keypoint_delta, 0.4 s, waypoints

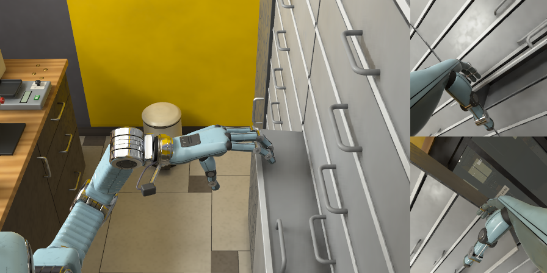R 68 600 252, 24 -5 97, 97 7 -24, 108, tips 16 23 126, 25 155 127, 7 155 127, -11 156 122, -28 156 103. L 66 761 809, 49 87 7, -86 50 -12, 108, tips 16 -23 126, 25 -155 127, 7 -155 127, -11 -156 122, -28 -156 103. Camera 2363, -1 64 77, 100 1 0

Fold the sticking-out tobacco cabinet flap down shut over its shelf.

R500500500 L496560500516498504508485502
